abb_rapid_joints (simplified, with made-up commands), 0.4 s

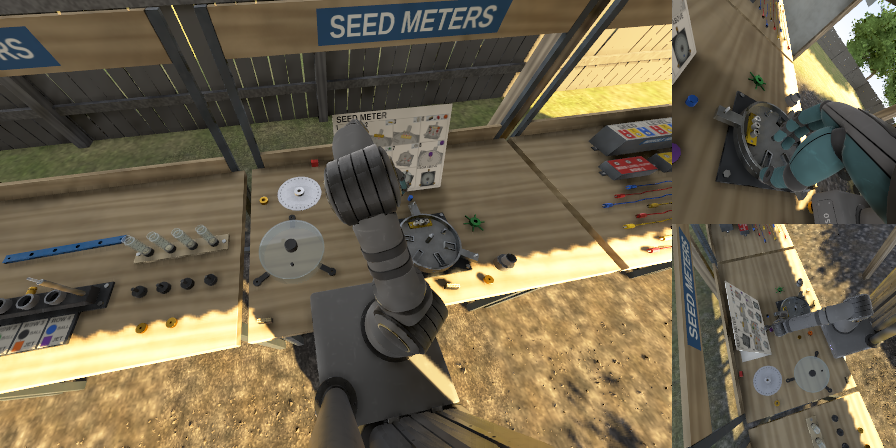R joints -38 31 -44 100 -19 77 118, 422 -96 168, -9 -9 -99, -44 -89 12, 32, tips 12 17 105, 20 62 105, 6 62 106. Torso joints 593. Base. Head -10 58. Camera 7 147 701, 52 -9 -85, -17 -98 0
MoveAbsJ [-37.8,31.2,-43.7,99.7,-18.7,77.1,118.3], v10, fine, tool0;
g_MoveTo 32.3;
Set_thumb [12.2,17.0,104.8];
Set_index [19.8,62.0,105.3];
Set_middle [5.9,61.8,105.9];
Set_torso [593.0];
Set_base [0.0,0.0,0.0];
Set_head [-10.0,58.1];

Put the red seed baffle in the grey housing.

MoveAbsJ [-47.4,32.6,-36.1,95.6,-31.5,65.9,105.7], v300, fine, tool0;
g_MoveTo 32.5;
Set_thumb [12.4,16.7,104.8];
Set_index [19.7,62.0,105.3];
Set_middle [5.9,61.9,105.8];
Set_base [0.0,0.1,0.0];
